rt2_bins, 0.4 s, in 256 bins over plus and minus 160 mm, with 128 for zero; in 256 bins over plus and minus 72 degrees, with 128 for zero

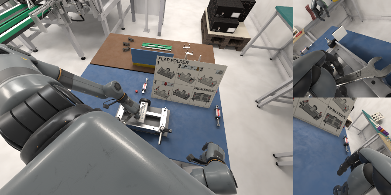R 322 -143 128, 0 -1 -100, 100 -8 0, 12, tips 17 27 124, 25 66 125, 6 44 74, -13 40 67. L 292 281 66, -2 -2 -100, -20 98 -2, 11, tips 17 -27 108, 26 -65 109, 6 -44 74, -13 -40 67. Base. Head 36 58. Camera 106 41 743, 43 31 -85, 59 -81 0

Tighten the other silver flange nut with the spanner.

0 128 128 128 128 128 128 224 128 128 128 128 128 128 128 128 128 128 128 128 128 128 128 128 128 128 238 128 129 128 128 132 128 128 128 128 128 128 128 128 128 128 128 128
